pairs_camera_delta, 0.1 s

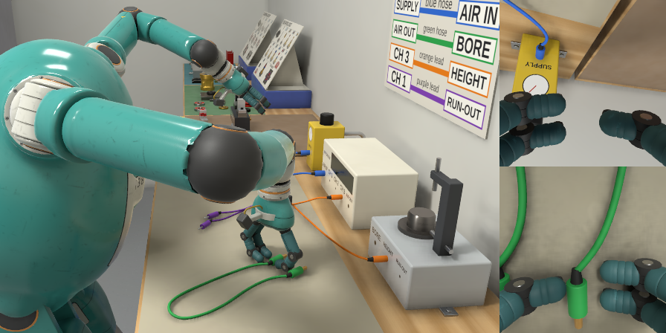R 42 188 994, -1 93 36, -71 -26 66, 23, tips 0 -20 129, 12 20 130, -12 20 130. L 34 -168 1471, 65 54 54, -40 -35 84, 23, tips 0 20 129, 12 -20 131, -12 -19 130. Base. Camera 512, 2 -94 -34

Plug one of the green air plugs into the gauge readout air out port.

R: position x=+0 y=+0 z=+0 rotation rx=+0.0 ry=+0.0 rz=+0.1 grip=-6 thumb thumb_x=+0 thumb_y=+5 thumb_z=+0 index index_x=+0 index_y=-4 index_z=+0 middle middle_x=+0 middle_y=-4 middle_z=+0 | L: position x=+0 y=+0 z=+0 thumb thumb_x=+0 thumb_y=+1 thumb_z=+0 index index_x=+0 index_y=+0 index_z=+0 middle middle_x=+0 middle_y=+0 middle_z=+0 | base forward=+0 left=+0 turn_left=+0.0
